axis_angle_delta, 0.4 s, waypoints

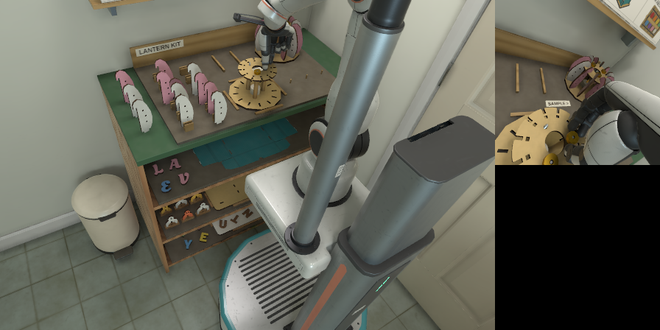R 563 -114 1009, -1 0 -100, 76 -65 -1, 23, tips 22 44 176, 34 88 178, 9 88 178, -14 57 94, -31 56 84. Base. Camera -336 526 1699, 55 -37 -75, -49 -87 7

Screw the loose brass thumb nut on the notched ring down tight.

position: 0.1 -0.1 -0.2; rotation: 0.01 -0.10 -0.99 6.3; gripper: 1.6; thumb: 0.0 0.5 -0.1; index: 0.0 -0.6 -0.1; middle: 0.0 -0.4 -0.1; ring: 0.0 0.0 0.0; little: 0.0 0.0 0.0
base: 0.0 0.0 0.0
